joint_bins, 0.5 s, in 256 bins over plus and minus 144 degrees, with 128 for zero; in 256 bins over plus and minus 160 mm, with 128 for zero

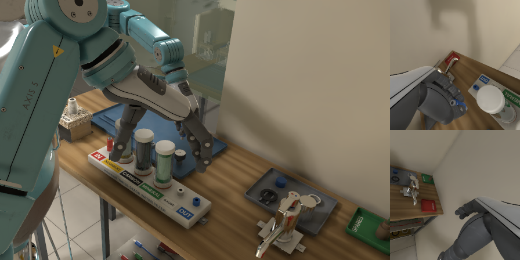R joints 101 57 -42 112 81 -115 47, 418 -302 466, 0 0 -100, 100 -1 0, 96, tips 15 -12 123, 21 106 124, 4 106 125. L joints 102 56 -100 112 88 -48 8, 474 169 213, -1 0 -100, -64 76 0, 8, tips 15 -33 123, 23 -52 125, 5 -59 125. Torso joints 373. Base. Camera 425 -706 771, 8 84 -53, 99 -3 10

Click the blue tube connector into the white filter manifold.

128 128 128 128 128 128 128 255 128 128 128 128 128 128 128 128 128 123 112 126 116 121 133 135 0 128 121 125 127 131 127 128 132 126 129 128 128 128
